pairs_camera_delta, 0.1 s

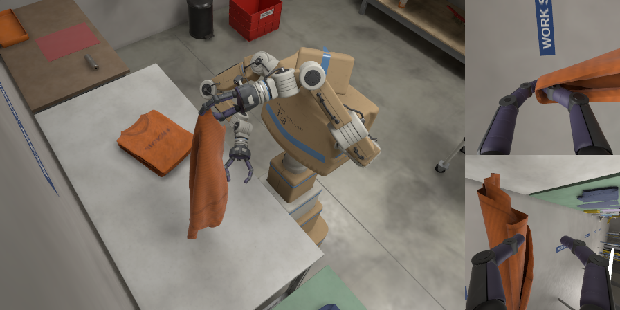R 21 101 1548, -10 93 -35, 99 10 -4, 56, tips 0 -36 146, 0 36 146. L -73 -112 995, -93 36 -7, 14 53 84, 0, tips 0 4 145, 0 -7 148. Base. Camera 1558, 3 -58 -82

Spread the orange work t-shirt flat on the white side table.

R: position x=+0 y=+0 z=+0 rotation rx=+0.1 ry=+0.0 rz=-0.1 grip=-1 index index_x=+0 index_y=+0 index_z=+0 | L: position x=+0 y=+0 z=+0 rotation rx=+0.0 ry=+0.0 rz=+0.0 thumb thumb_x=+0 thumb_y=-31 thumb_z=-22 index index_x=+0 index_y=+47 index_z=-40
